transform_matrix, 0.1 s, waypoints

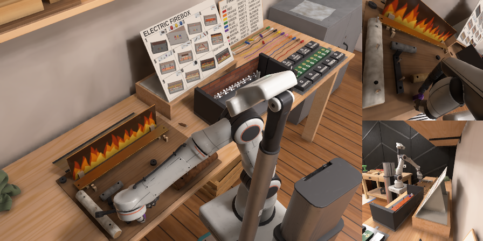R 250 398 44, -8 -11 -99, 87 -50 -2, 5, tips 21 46 177, 22 83 179, 9 62 105, -14 57 94, -31 55 85. Base. Camera -438 666 1199, 61 -40 -68, -54 -84 0
matrix: 0.490 0.868 -0.081 0.250 0.862 -0.496 -0.106 0.398 -0.132 -0.018 -0.991 0.044; gripper: 0.005; thumb: 0.021 0.046 0.177; index: 0.022 0.083 0.179; middle: 0.009 0.062 0.105; ring: -0.014 0.057 0.094; little: -0.031 0.055 0.085
base: 0.000 0.000 0.000

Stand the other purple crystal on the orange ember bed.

gripper: 0.000; thumb: 0.021 0.049 0.176; index: 0.023 0.079 0.178; ring: -0.014 0.057 0.093; little: -0.030 0.055 0.085
